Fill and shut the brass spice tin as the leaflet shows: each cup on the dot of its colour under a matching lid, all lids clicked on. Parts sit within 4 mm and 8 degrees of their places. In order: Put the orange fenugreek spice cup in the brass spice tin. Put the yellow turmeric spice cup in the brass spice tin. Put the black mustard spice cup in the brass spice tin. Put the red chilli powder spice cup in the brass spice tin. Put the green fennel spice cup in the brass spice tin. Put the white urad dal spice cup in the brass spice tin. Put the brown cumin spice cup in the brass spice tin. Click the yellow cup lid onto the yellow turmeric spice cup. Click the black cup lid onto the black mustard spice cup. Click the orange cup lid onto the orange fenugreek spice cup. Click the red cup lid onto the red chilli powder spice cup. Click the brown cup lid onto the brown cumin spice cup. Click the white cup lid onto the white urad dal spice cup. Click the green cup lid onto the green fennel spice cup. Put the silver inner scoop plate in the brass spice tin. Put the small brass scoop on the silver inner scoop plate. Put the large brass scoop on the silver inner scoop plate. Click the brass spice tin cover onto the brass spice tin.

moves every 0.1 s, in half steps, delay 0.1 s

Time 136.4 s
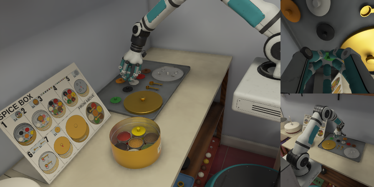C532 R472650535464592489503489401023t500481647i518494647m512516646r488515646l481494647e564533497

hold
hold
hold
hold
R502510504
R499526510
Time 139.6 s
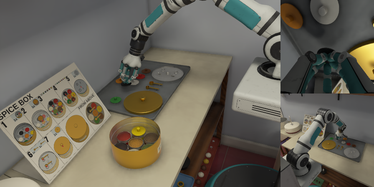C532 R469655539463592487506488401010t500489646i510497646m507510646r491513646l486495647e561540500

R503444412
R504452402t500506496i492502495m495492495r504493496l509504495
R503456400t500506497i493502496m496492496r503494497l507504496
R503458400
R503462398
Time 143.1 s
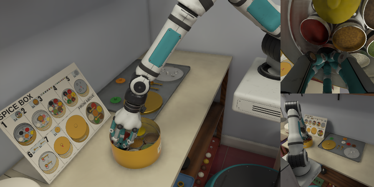C532 R468659423463592486506488401010t500489646i510497646m507510647r491513646l486495647e559526445

R500520500t501507496i492502496m494491494r503493496l508503496
R500526500m494490494r504492496l509504495
R500528498t500505497i493502496m495493495r505493496l509503495
R500518500t500502500i498500499m499497499r502498499l503501499
R502506500t500499500i501500500m500500501r500500501l499500500
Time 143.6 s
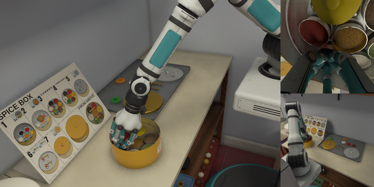C532 R468660423462592486506488401010t500490646i510497645m507510646r491513646l486495647e558527445

R504500500m501501500r499500500
R504494500500500498500t500498500i501499500r499501500l499500500
R504490500i501500500m501501500l499500500
R504486500t500497500i503499500m502503500r498503500l497499500
R504484502t500494500i506498500m504505500r497504500l495499500
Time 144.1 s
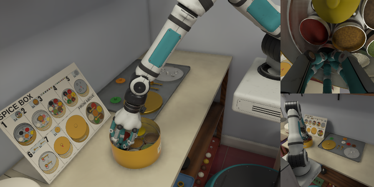C532 R468659423464592487506488401014t500487647i512497646m508512647r490515646l485494647e559526445

R504486502t500494500m503504500l497499499
Ri505498501r499502500
Rr499501500
Rr499501501
hold
R502494500r498501501
R504484500l500501500
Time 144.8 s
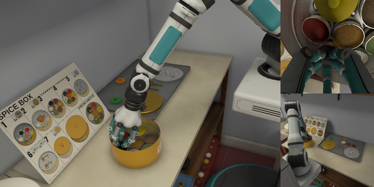C532 R468657423464592487506488401024t500481646i518494646m511516647r488517646l481493646e560525446

R508472503
R517452506r500500501
R523436512r501499500
R519442530502498500500r502498499
R511460547504496498500r502498499
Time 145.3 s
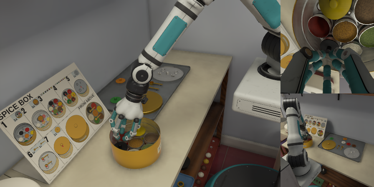C532 R471647424463592486506488401024t500481646i518494646m511516647r487518647l481494646e567519447

R501484570506496497500
R496500592510494497500
R493508602510494497500
R493508602510494499500
R493508602510494499500
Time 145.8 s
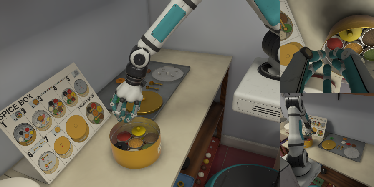C532 R471643445466594491511495401023t500481646i518494646m511516647r488516646l481494646e569517455

R493506602510494497500
R493506604512494497500
R493508604512494499500
R495508602512494499500
R493508602512494499500
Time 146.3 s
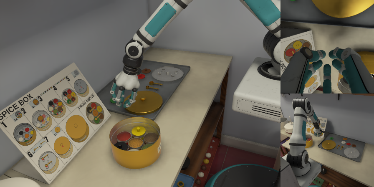C532 R468646474468595498517504402023t500481646i518494646m511516647r488516646l481494646e565520465

R493508604510494499500
R493508604510494499500
R495508602512494501500
R495506602512494501500
R493506602512494501500
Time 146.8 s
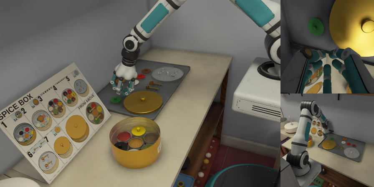C532 R466649503469595506524513404023t500481646i518494646m511516647r488516646l481494646e562525476

R493508602512492501500
R493508602512494501500
R493506604510494501500
R493506602510494501500
R495508602512494501500
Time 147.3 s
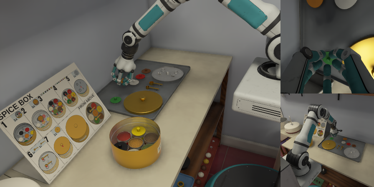C532 R463651531468594513530523407023t500481646i518494646m511516647r488516646l481494646e559533487

R494508594512494501500
R495506582510496501500
R498502558506496501500
R500500536504498500500
R500498516
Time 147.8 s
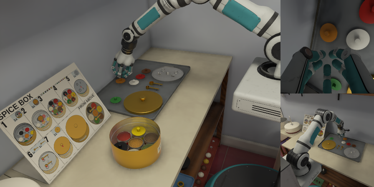C532 R461654555467593518535530411023t500481646i518494646m511516647r488516646l481494646e557542497

R502498504502500502500
hold
hold
R499506510
R495518524
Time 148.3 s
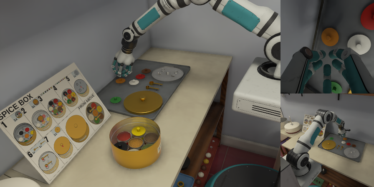C532 R461653557466592520535532412023t500481646i518494646m511516647r488516646l481494646e557543498

R491532543
R486540555
R491544543
R498538522
R499528506
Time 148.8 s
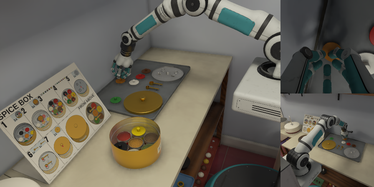C532 R458663567467592519535531412023t500481646i518494646m511516647r488516646l481494646e553556504

R502520502
R502512500
Rm502501501
hold
Rt500501500i499500500m502501502r501499500l501500500
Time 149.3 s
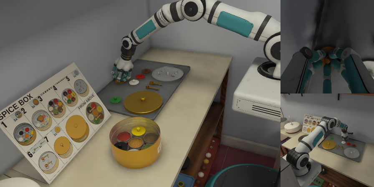C532 R458668568466592520535532412021t500481646i518494646m509513645r488516646l481494646e552560505

Rt500505500i495501500m500499502r503496500l504501500
hold
Rt500505500i495502500m499498501r503496500l504501500
Rt500505500i495502500m498498501r503496500l505501500
Rt500499500i495502500m498498501r503496500
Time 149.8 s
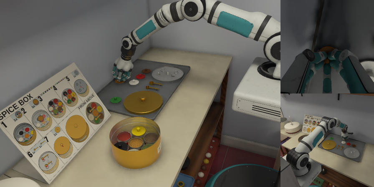C532 R457668568466592520535532412012t500485647i513495647m508511646r491512647l485495647e552560505

Ri495502500m501502501r502498500l500499500
Rt500504498i497501498m499499499r502497498l504501498
Rt500509497i492503495m496495496r505494495l509503495
Rt500511495i489504492m494491494r507490493l513504493
R504498498
R504488498
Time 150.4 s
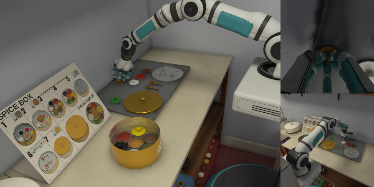C532 R457668569466592520535532412009t500487647i511497647m507510646r492511647l486496647e552560505

R504472496
R503448490
R506430479
R511426457
R515434435
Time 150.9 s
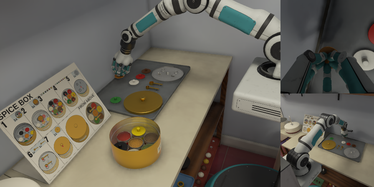C532 R458656565466592520534532412009t500487647i511497646m507510646r492511647l486496647e554552503

R517448419
R520460410
R520466406
R520466404i490503494m494492494r507491493
R520466404
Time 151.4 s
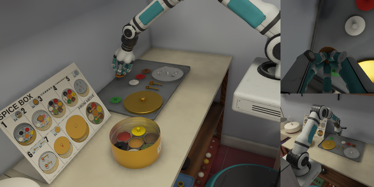C532 R463644541466592520534532412009t500487647i511497646m507510646r492511647l486496647e560533490

R522466404
R522466406
R520470404
R520474402
R520478402
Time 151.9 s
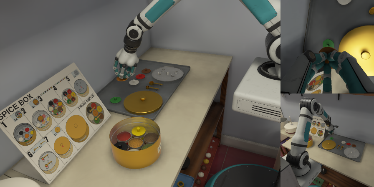C532 R468635514466592520534532412009t500487647i511497646m506510645r492511646l486496647e568520476

R520484402i491502495
R523488400
R523492400
R523496400
R523502400
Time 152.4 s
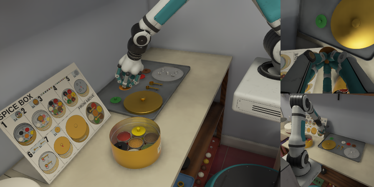C532 R474632486466592520534532412009t500487647i511497647m506510645r492511646l486496647e575513465

R520506402
R520512402
R521514400
R523514400
R522514402
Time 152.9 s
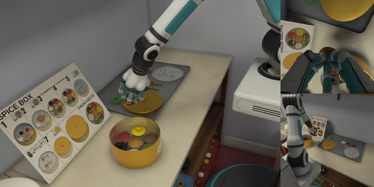C532 R478635461466592520534532412009t500487647i511497647m506510645r492511646l486496647e577511454

R520516402
R520516402
R520514410
R518512422t500509495i492502495r507492494l511504493
R514508445
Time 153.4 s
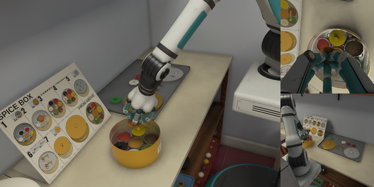C532 R484640432466592520534532412009t500487647i511497647m506510645r492511646l486496647e577513444

R510504467
R506502485
hold
hold
hold
R502508502
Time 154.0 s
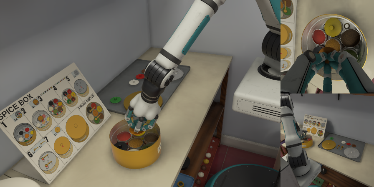C532 R485641425466592520535532412009t500487647i511497646m507510646r493511646l486497646e576514440

R500520502
R498538504498500498500
R493550507
R491552509
R489544509
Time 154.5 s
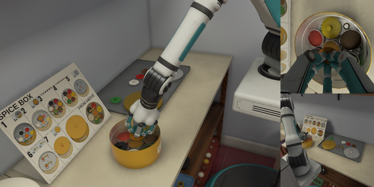C532 R484649426467593519535531412009t500487647i511497646m507510646r493511646l486497646e571518439

R493532507
R498524504
R500518502t501510494m493492494l511502494
R502516500
R500514500
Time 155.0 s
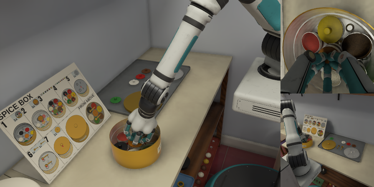C532 R482659428467593519535531411009t500487646i511497646m507510646r493511646l486497646e565523438

R500520502i492503496r506492495
R500526502t500509496i490504494m495492495r506491494l511503494
R500526504t500507497i492503496m496494497r505493496l508502496
R500518504t500503499i498501499m499498499r502498499l503501499
R500506504t500501500i501501501m500501501r500501501l500501500
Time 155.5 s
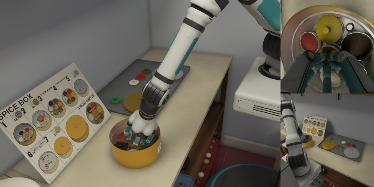C532 R482660427466592519535531411008t500486647i510495645m506508644r492509645l486495647e564524437

R502498504t500500499m501502501r500502501l500501500
R502492502i502501500r500502500l500500499
R502488502t500500499i502500500m501502500r500502500l500500499
R502486502t500497499i503499499m502503499r498503499l498499499
R504486500t500496499i504499499m503504499r498504499l496499499
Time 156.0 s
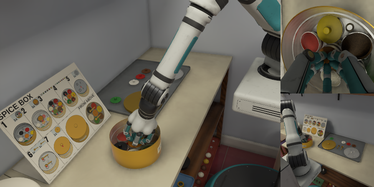C532 R482659428467593519535531411012t500485647i513496646m508511646r492512646l485496647e565523438

R504488500i503499500m502503500r498503500l497499500
R504492500t500498500i504499501
Rm501501502r499501501
Rm501501502
Rm501501501
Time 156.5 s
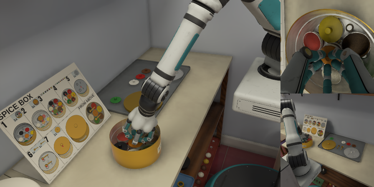C532 R482657428467592519535531411021t500481646i517494646m510514646r490515646l482495646e566522438

R502496500i501500500m501501500
R504484498
R508468497r499500500
R515448496
R521434496
R519442514
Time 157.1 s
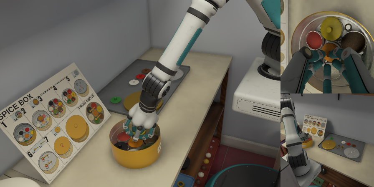C532 R484650427467592519535531411022t500481646i518494646m511516646r489515646l481495646e571518439

R516464540500502500500
R509488571
R504502595500504500500
R503506607
R505508609502504500500
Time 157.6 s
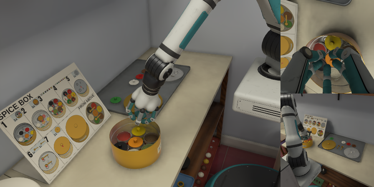C532 R487643441467592519533531411023t500481646i518494646m511516646r489515646l481495646e577512446

R505508609502504500500
R505508609502504500500
R505508609500504500500
R505508607500504500500
R505506609502504500500
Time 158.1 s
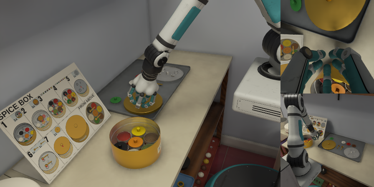C532 R487645471468593521530531410023t500481646i518494646m511516646r489515646l481495646e576512458

R505506609502504502500
R505506609502504502500
R503506609502504500500
R505508607500504500500
R505506607500504500500
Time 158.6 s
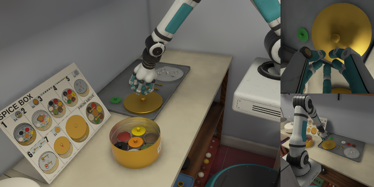C532 R488648501469592522527531409023t500481646i518494646m511516646r489515646l481495646e574515470

R505506609502504500500
R505506609502504502500
R505508609502504502500
R505508609502504500500
R505506609500504500500
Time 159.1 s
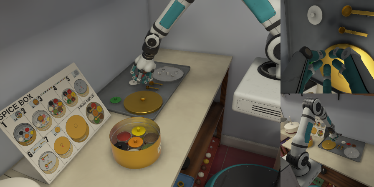C532 R488650528469592523524531408023t500481646i518494646m511516646r489515646l481495646e571520484

R505506607500504500500
R505506601502504500500
R505506589
R503504565502502502500
R504502541
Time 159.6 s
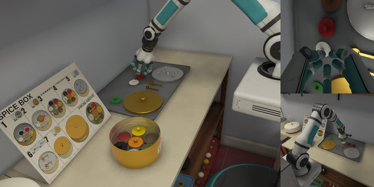C532 R489653559470592524521531407023t500481646i518494646m511516646r489515646l481495646e569529497

R502498518500502500500
R502498504
hold
hold
hold
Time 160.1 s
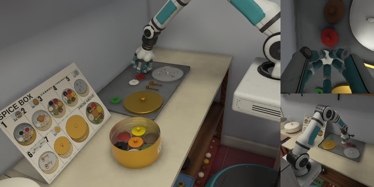C532 R489654565470592525520531407023t500481646i518494646m511516646r489515646l481495646e569531500

hold
R501506512
R499516526
R495530544
R492542553
R496544542
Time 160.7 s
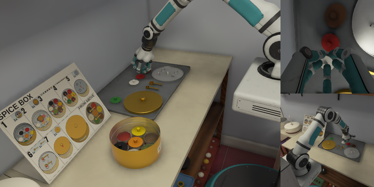C532 R488657570470592525520531407023t500481646i518494646m511516646r489515646l481495646e567535504

R500538520
R501528506
R502520500
R500510500
hold
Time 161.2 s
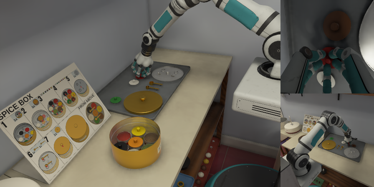C532 R487667576470592524520531407022t500481646i518494646m511515646r489515646l481495646e564544509

R502502498m502502502
Rt500501500i499500500m501502502r501499500l501500500
Rt500505500i496501500m499499502r503497500l504501500
hold
Rt500505500i496502500m499499501r503497500l504501500
Rt500505500i496502500m499498501r503496500l500499500
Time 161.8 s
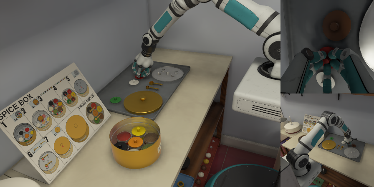C532 R487668576470592525520531407015t500484646i516494647m508511645r490513646l484495646e564544509

Rt500499500i496502500m498498501
Rt500499500i495501500m498498501r500499500
Ri495502500m501502501r499500500
Ri494502500
Rt500503498i498501498m499498499r503497498l503501498
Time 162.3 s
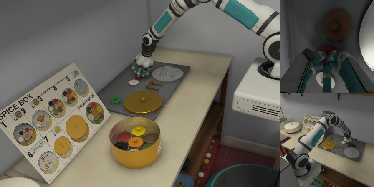C532 R487668576470592525520531407011t500484647i511496647m506509646r491511647l483494647e564544509

Rt500506497i494503495m496494497r506493496l507503496
Rt500509495i490504492m494490494r508490493l512504494
R502498500t500508496
R502486500i490503494l510504495
R502470498l510503495
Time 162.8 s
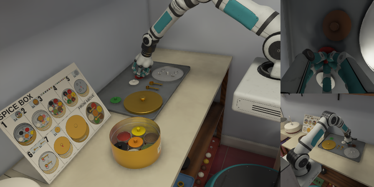C532 R487668576470592525520531407009t500486646i509497646m506508646r492510646l484495646e564544509

R501444490m494493495
R500426478
R498418460
R494422441
R494432425
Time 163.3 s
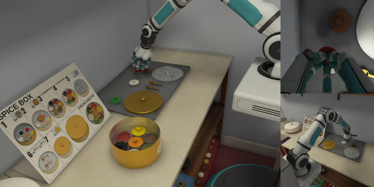C532 R486653571470592525520531407009t500486646i509497646m506508646r492510646l485495646e568534503

R493442413
R492444409
R492444409
R494444409i491502495
R494444409
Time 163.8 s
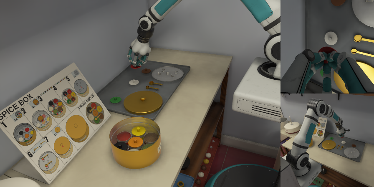C532 R484636548470592525520532407009t500486646i509497646m506508646r492510646l485495646e574520488

R492446409
R492448409
R492454405
R494462401i491501495m493492494l510502495
R493474399
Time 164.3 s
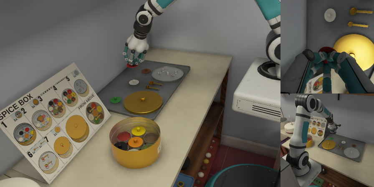C532 R481622522470592525520532407009t500486646i509497646m506508646r492510646l485495646e581511474

R493484397
R491494396
R491502396
R491514396
R493524399
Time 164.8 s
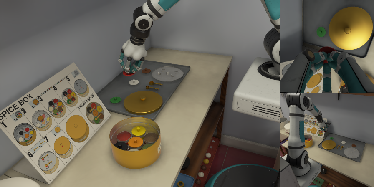C532 R479619493470592525520532407008t500486646i509496646m506508645r492510646l485494646e584508464

R492532401
R492536403
R494540403
R494538403
R492538403
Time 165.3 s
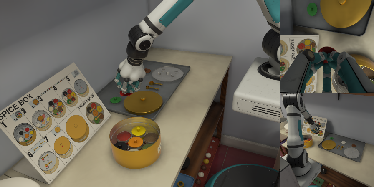C532 R476628465470592525520532407008t500486646i509496646m506508645r492510646l485494646e578511455

R492538405
R493538411
R494532421
R498522443t501508496i492501496
R500512466
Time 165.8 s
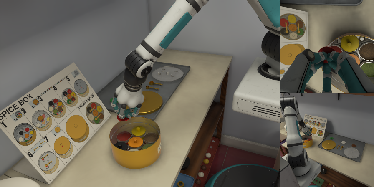C532 R473639440470592525520532407008t500486646i509496646m506508645r492510646l485494646e569518444

R501504486
hold
hold
hold
R504508500
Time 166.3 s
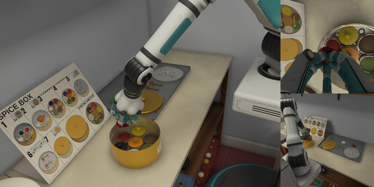C532 R473641435470592525520531407008t500486646i509496646m506508645r492510646l485494646e568519442

R504522500
R502540502t501508496l511502495
R501552506
R497552510500500502500
R493544511
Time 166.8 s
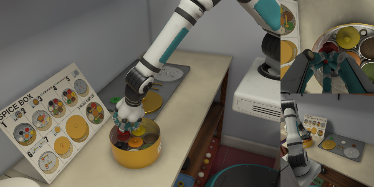C532 R473651436470592525520531407008t500486646i509496646m506508645r492510646l485494646e564523441

R493532507
R498522504
R502518502
R502516502
R502516502
